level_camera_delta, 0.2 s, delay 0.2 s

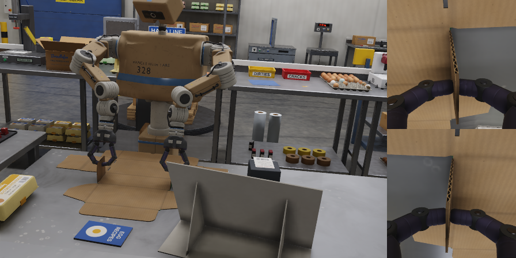R -328 644 1496, -4 94 -34, 99 0 -11, 0, tips 0 -10 130, 0 5 130. L -45 645 1466, -4 94 -34, 99 0 -11, 0, tips 0 11 129, 0 -4 131. Base. Camera 693, 2 30 95, 100 -6 0

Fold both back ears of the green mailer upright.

R499499500500500500501t500504498i500494497 L500498499500500500500t500497498i500507496 B500500500
